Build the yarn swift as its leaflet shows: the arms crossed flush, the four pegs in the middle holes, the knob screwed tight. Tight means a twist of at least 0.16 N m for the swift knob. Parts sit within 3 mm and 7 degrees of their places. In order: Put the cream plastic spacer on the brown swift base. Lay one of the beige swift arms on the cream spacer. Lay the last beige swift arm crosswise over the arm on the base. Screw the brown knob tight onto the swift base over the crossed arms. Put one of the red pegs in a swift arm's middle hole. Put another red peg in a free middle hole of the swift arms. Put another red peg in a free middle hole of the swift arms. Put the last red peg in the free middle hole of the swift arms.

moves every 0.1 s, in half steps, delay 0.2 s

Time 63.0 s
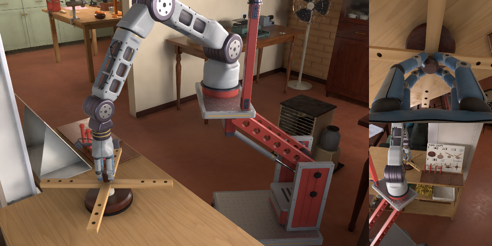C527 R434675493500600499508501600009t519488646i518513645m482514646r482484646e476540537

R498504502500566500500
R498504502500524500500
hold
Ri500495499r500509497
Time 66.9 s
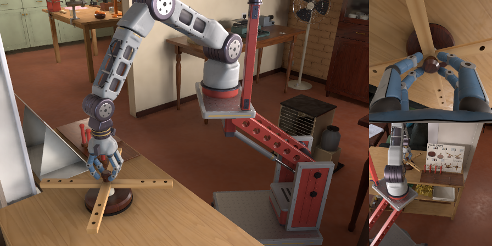C527 R434674493500600500600500500028t519478647i518522646m482523647r482477647e476540537

R500500500500436500500
R500500500500476500500
hold
hold
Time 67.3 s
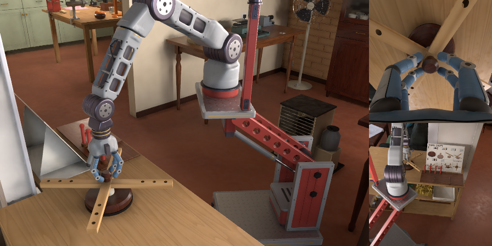C527 R434674493500600500583500556028t519478647i518522646m482523647r482477647e476540537

R500500498t500503500i500499501m500498500r500502500
R502498496500502500500t500506500i500496501m500495500r500505500
Rr500505500
R500500500500502500500t500506500i500494500m500495500r500505500
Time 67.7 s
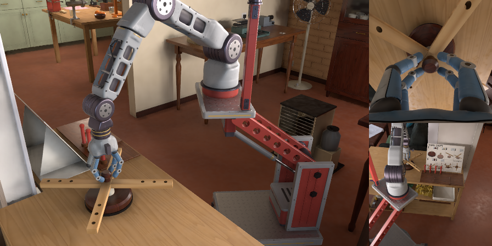C527 R434674493500600500583500556025t519480647i518521647m482521647r482479647e476540537

Rt500501500i500494500m500495500r500505500
R500500500500502500500i500494500m500495500r500505500
R500500500500506500500t500502499i500498499m500499499r500501499
R500500500500512500500t500507498i500494498m500495498r500506498
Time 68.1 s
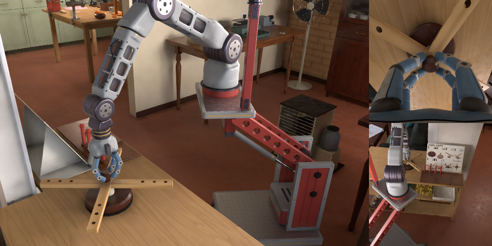C527 R434674492500600500583500555016t519483647i518516648m482517647r482483647e476540537

R500500500500520500500t500510496i500490495m500490496r500511495
R500500500500532500500t500508497r500511496
R500500500500562500500t500504498i500493497m500494498r500507497
R500498500500592500500r500506498
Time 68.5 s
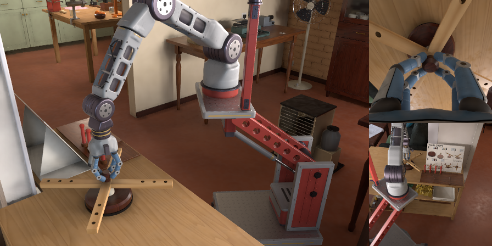C527 R434674492500600500591500542011t519487646i518514646m482515646r482485646e476540537

R500498500500606500500t499504499i500494498
R500498500500608500500i500493498m500494498r500507498
R500498500500610500500t499505498i500492497m500493497r500508497
R500500500500610500500t500506498i500491497m500492497r500509497
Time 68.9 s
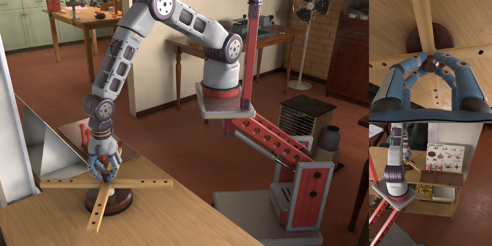C527 R434674492500600500595500470012t519486646i518514646m482515646r482484646e476540537

R500500500500610500500i500491496m500491497r500510496
R500498500500608500500
R500498500500608500500i500490496
R500500500500610500500
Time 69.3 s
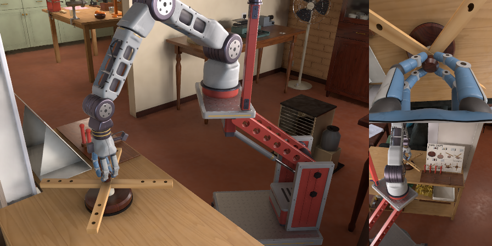C527 R434674492500600500543500410011t519487646i518514646m482515646r482485646e476540537

R500500500500610500500
R500498500500610500500
R500498502500610500500
R500500502500610500500
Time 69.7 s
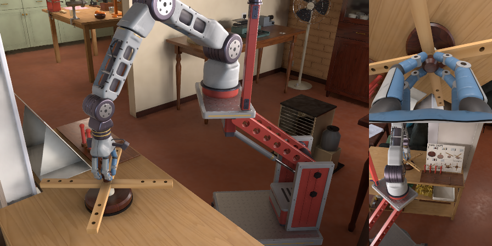C527 R434674492500600500463500407011t519487646i518514646m482515646r482485646e476540537

R500500500500608500500
R500498500500608500500
R500498502500610500500
R500500502500610500500
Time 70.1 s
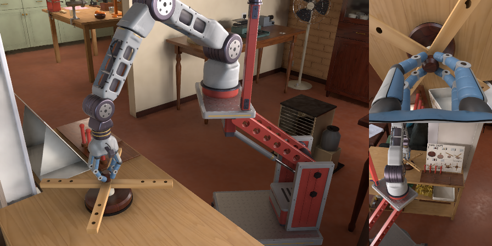C527 R434674492500600500407500463011t519487646i518514646m482515646r482485646e476540537

R500500502500610500500
R500498500500610500500
R500500500500610500500
R500500502502608500500
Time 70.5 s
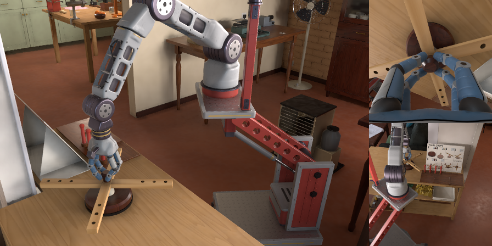C527 R434675492500600500410500543011t519487646i518514646m482515646r482485646e476540537

R500498502502608500500
R502500500500610500500
R502500500500610500500
R500498500500610500500
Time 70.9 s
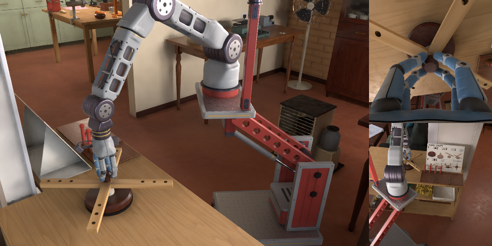C527 R434675492500600500469500595011t519487646i518514646m482514646r482485646e476540537

R500500500500610500500
R500500500500602500500
R500498500500564500500
hold
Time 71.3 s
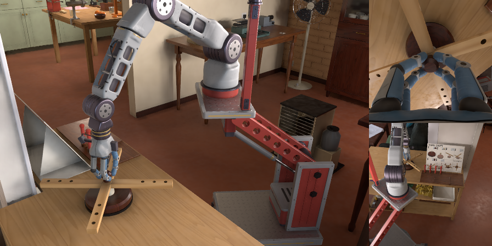C527 R434675492500600500547500588011t519487646i518514646m482515646r482485646e476540537

Rt499504498i501492497m501494497r501508497
Rt499503499i501494498m501495498r501506498
Ri501494498m501495498r501506498
Ri501494498m501495498r501506498
Ri501494498m501495499r501506498
hold
Ri501494498m501495499r501507498
Ri501494498m501495498r501507498
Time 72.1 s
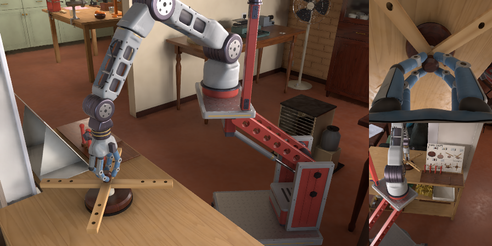C527 R434674492500600500555500583013t519486646i518515647m482516647r482484647e476540537

R500498500i501494498m501495498r501507498
Ri501493498m501495498r501507498
Rt499502499i501497499m501497499r501503499
Rt500500499i500499500m500500501r500500499
Rt500499500i500501500m500501500r500499500
Rt500499500
R500498500500492500500t500499500i500501499m500501499r500499500
R500500500500482500500t500498500i500501500m500501500r500499500
R502500500500456500500t500494500i500505500m500505500r500495500
R500500500500420500500t499492500i500508500m500508500r500493500
R500500500500398500500i500506500m500507500r500495500
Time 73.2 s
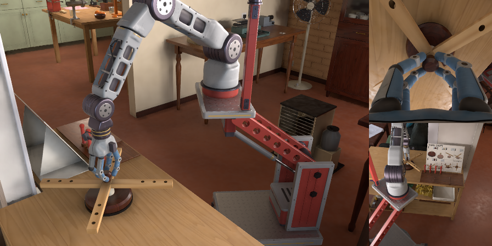C527 R434674492500600500546500589017t519484646i518517647m482517646r482482647e476540537

R500500500500392500500t499497500m500502500r500498500
R500500500500390500500
R500500500500390500500t500501500
R500500500500390500500i500499500
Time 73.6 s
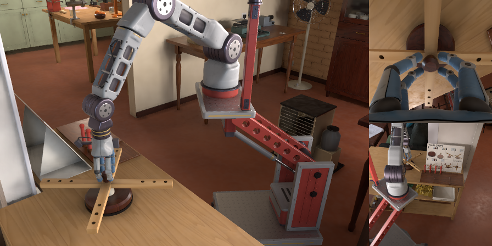C527 R434674492500600500473500596030t518477647i518523647m482524647r482477647e476540537

R500500500500390500500
R500500500500390500500
R500500500500390500500
R500500500500390500500
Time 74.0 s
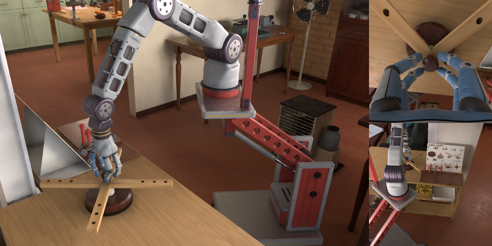C527 R434674492500600500411500546029t518477646i518522647m482523646r482477647e476540537

R500500500500390500500
R500500500500390500500
R500500500500390500500
R500500500500390498500
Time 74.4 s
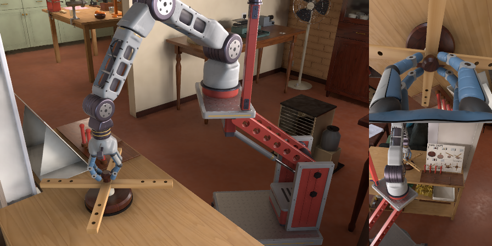C527 R434674492500600500406500466029t518477646i518522647m482523646r482477647e476540537

R500500500500390498500
R500500500500390500500
R500500500500390500500
R500500500500388500500
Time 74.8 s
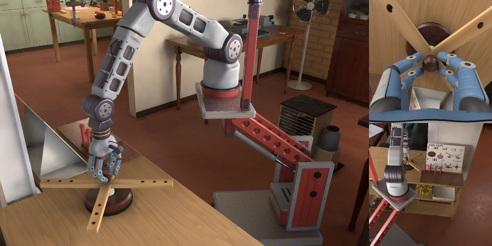C527 R434674492500600500462500408029t518478646i518522647m482523646r482477647e476540537

R500500500500388500500
R500500500500390500500
R500500500500390500500
R500500500500390500500
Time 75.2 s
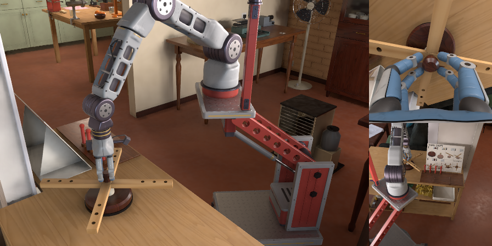C527 R434674492500600500543500410029t518478646i518522647m482523646r482477647e476540537

R500500500500390500500
R500500500500390500500
R500500500500390500500
R500500500500390500500
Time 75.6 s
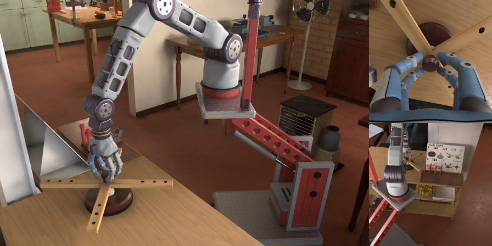C527 R434674492500600500595500470029t518478646i518522647m482523646r482477647e476540537

R500500500500390500500
R500500500500414500500
R500500500500458500500
hold
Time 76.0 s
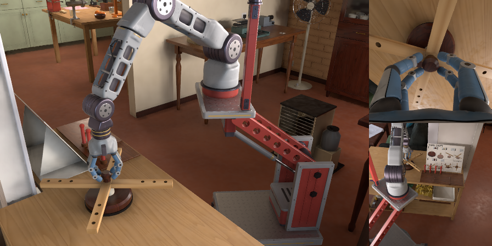C527 R434674492500600500588500548029t518477646i518522647m482523646r482477647e476540537

hold
hold
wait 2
R500502500
hold
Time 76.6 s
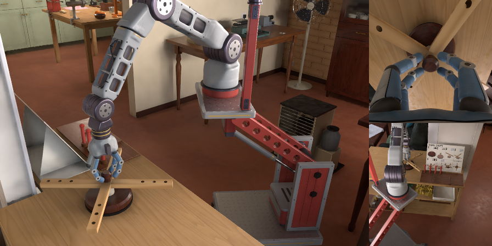C527 R434674492500600500583500556029t518478646i518522647m482523646r482477647e476540537

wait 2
Rt500503500i500496500m500497500r500504500
Rt500505500i500494500m500495500r500505500
R500500500500502500500r500505500
Rt500505500i500494500m500495500r500506500
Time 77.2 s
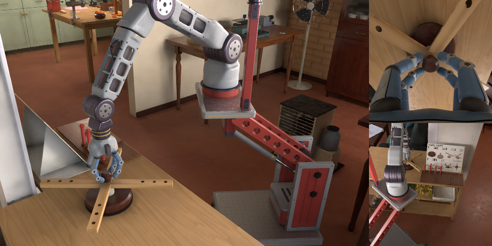C527 R434675492500600500583500556023t518480646i518520647m482520647r482480647e476540537

Rt500505500i500494500m500495500r500506500
R500500500500502500500t500505500i500499500m500495500r500506500
R500500500500508500500t500502499i500495498m500497499r500504498
R502500500500512500500t500504498i500490496m500492497r500509496
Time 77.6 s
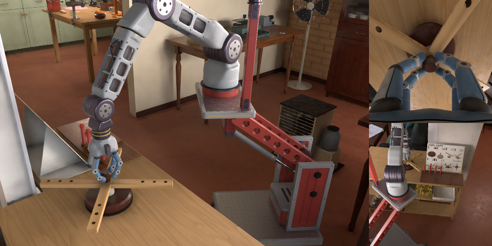C527 R434674492500600500583500555015t518485647i518516648m482517647r482484648e476540537

R502500502500518500500t500505497i500488495m500490495r500510495
R500500500500530500500m500491496
R500500500500562500500i500491496
R500498500500592500500t500503499i500495498m500496499r500507498
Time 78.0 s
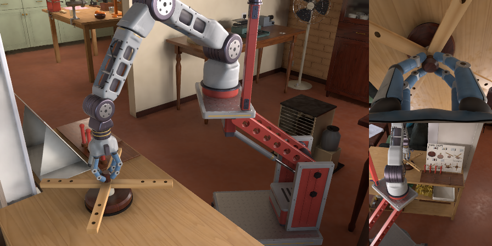C527 R434675492500600500591500542012t519485646i518514646m482514646r482484646e476540537

R500498500500606500500
R500498500500610500500t500504499i500493498m500495499
R500500500500610500500i500492497m500493497r500509496
R500500500500608500500t500505498i500491497m500492497r500510496
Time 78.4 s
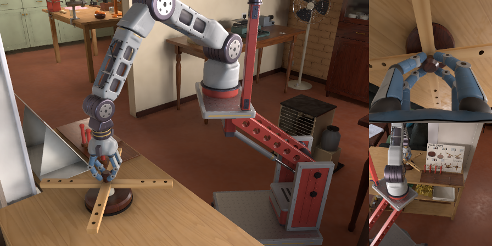C527 R434675492500600500595500469013t519485646i518514646m482515646r482484647e476540537

R500500500500608500500
R500498500500610500500
R500498502500610500500i500491496
R500500502500610500500
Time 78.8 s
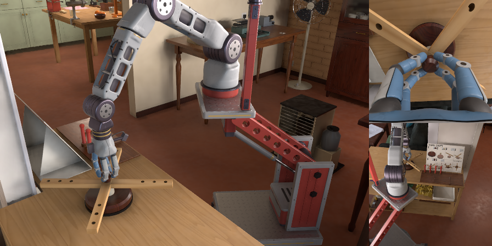C527 R434675492500600500543500410012t519486646i518514646m482515646r482485646e476540537

R500500500500610500500
R500498500500608500500
R500498502500608500500
R500498502500610500500
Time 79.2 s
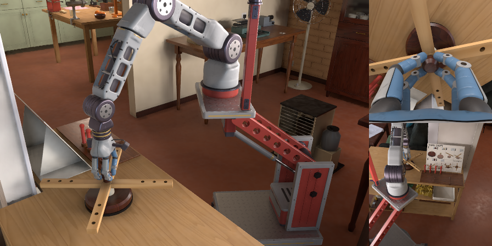C527 R434675492500600500464500407012t519486646i518514646m482515646r482485646e476540537

R500498502500610500500
R500500502500610500500
R500500502500610500500
R500498502500608500500
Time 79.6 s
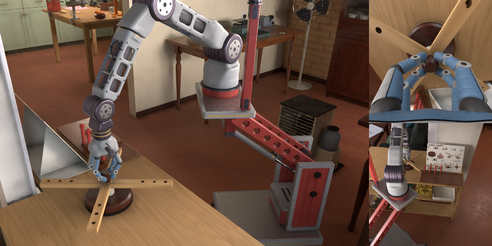C527 R434675492500600500407500463012t519486646i518514646m482515646r482485646e476540536

R500498502500608500500
R500500502500610500500
R500500502500610500500
R502498502500610500500
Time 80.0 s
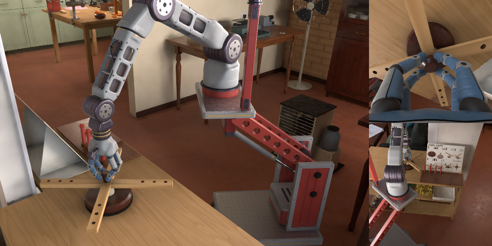C527 R434675492500600500409500542012t519486646i518514646m482515646r482485646e476540537

R502498502500610500500
R502500500500608500500
R500500500500608500500
R500498500500610500500
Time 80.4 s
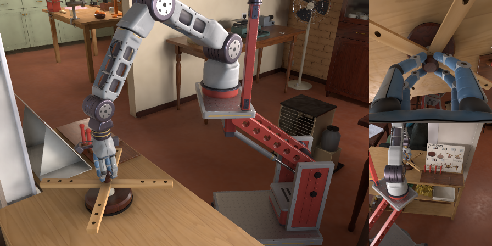C527 R434675492500600500469500595012t519486646i518514646m482515646r482485646e476540537

R500498500500610500500
R500500500500602500500
R500500500500564500500t499504498i501491497m501492497r501509496
Ri501491497m501492497r501509496
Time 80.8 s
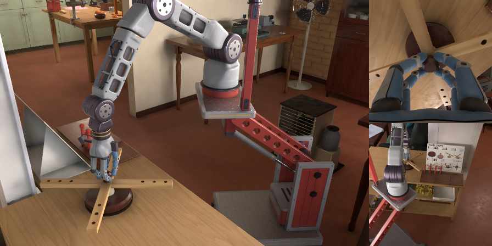C527 R434675492500600500546500589012t519486646i518514646m482515646r482485646e476540537

R500498500502504500500t499503499i501493498m501494498r501508497
Rt499502499i501495498m501495498r501506498
Ri501495498m501496498r501507498
Ri501495498m501495498r501507498
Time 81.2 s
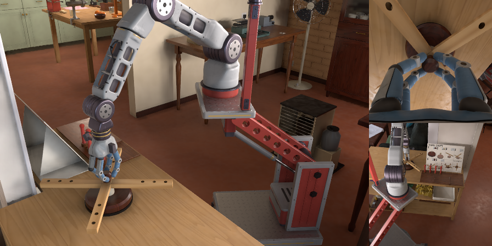C527 R434675492500600500555500583013t518485646i518514646m482515646r482484646e476540536

Ri501495498m501495498r501507498
Rt500501500i501497499m501497499r501503499
R500498500500498500500t500500501i500499500m500499500r500500499
Rt500499500i500501500m500501500r500499500
hold
R500500500500492500500t500499500i500501500m500501500r500499500
R500500500500482500500t500498500i500501500m500501500r500499500
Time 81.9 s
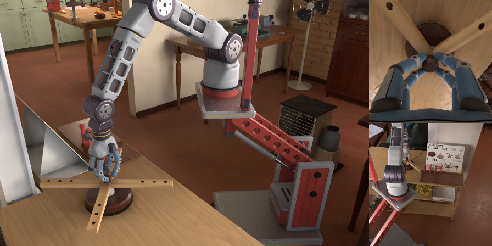C527 R434675492500600500554500584016t519484646i518516647m482516646r482483646e476540536

R500500500500456500500t500495500i500504500m500505500r500496500
R500500500500422500500t500494500i500505500m500505500r500496500
R500500500500398500500t500497500r500497500
R502500500500390500500i500503500
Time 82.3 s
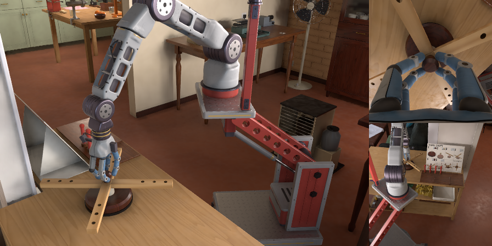C527 R434675492500600500523500597023t519480646i518519647m482520646r482480646e476540536

R502500500500390498500t500500501i500502500r500499500
R500500500500390498500t500499500
R498502500500390500500t500499500m500501500
R500500500498390500500
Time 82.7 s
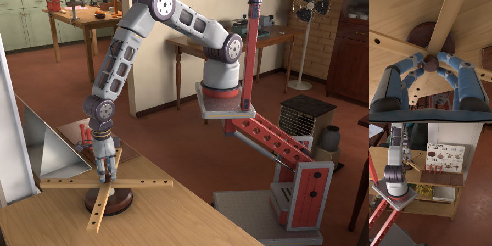C527 R434675492500600500444500583028t519478647i518522647m482522646r482478647e476540536

R500500500500390500500
R500500502500390500500
R500500500500390500500
R500500500500390500500
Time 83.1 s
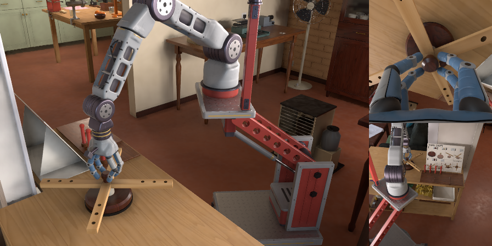C527 R434675492500600500401500516028t519478646i518522647m482522646r482478647e476540536

R500500500500390500500
R500500500500390498500
R500500500500390498500
R500500500500390500500
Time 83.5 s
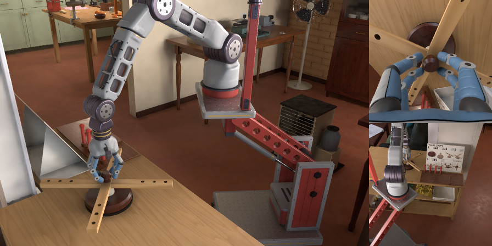C527 R434675493500600500421500438028t519478646i518522647m482523646r482478647e476540537

R500500500500390500500
R500500500500390500500
R500500500500390500500
R500500500500390500500
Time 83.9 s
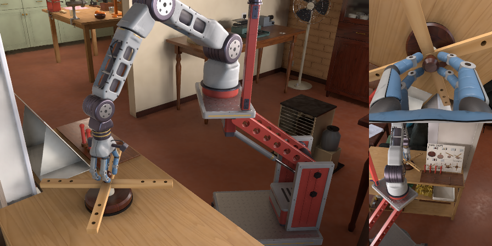C527 R434675493500600500492500400028t519478646i518522647m482523646r482478647e476540537

R500500500500388500500
R500500500500388500500
R500500500500390500500
R500500500500390500500
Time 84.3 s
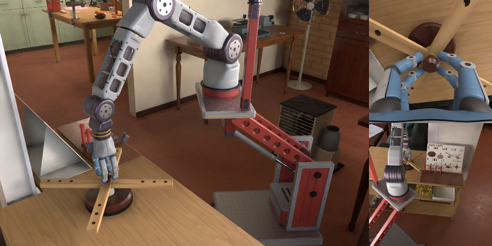C527 R434675493500600500569500427028t519478646i518522647m482523646r482478647e476540537

R500500500500390500500
R500500500500390500500
R500500500500390500500
R500500500500390500500
